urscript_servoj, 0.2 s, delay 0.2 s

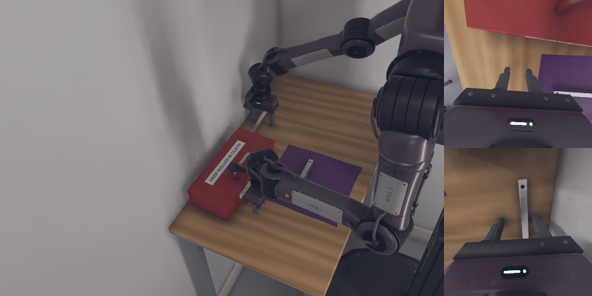R joints 43 6 -22 23 -37 -58 -46, 589 -194 14, 0 0 -100, 100 1 0, 62. L joints -6 9 -10 94 -31 -78 42, 418 173 49, 11 0 -99, -1 -100 0, 34. Torso joints 945. Base. Camera 29 834 1130, 41 -55 -73, -86 -49 -11
servoj([0.7577, 0.0985, -0.3833, 0.4098, -0.6430, -1.0122, -0.7955]) # right
rq_move(111) # right
servoj([-0.1097, 0.1548, -0.1663, 1.6331, -0.5488, -1.3570, 0.7298]) # left
rq_move(176) # left
set_torso([0.945])
set_base([0.000, 0.000, 0.0000])

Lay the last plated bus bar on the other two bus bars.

servoj([0.7605, 0.0966, -0.3808, 0.4026, -0.6382, -1.0117, -0.7958]) # right
rq_move(236) # right
set_base([0.000, 0.000, 0.0002])
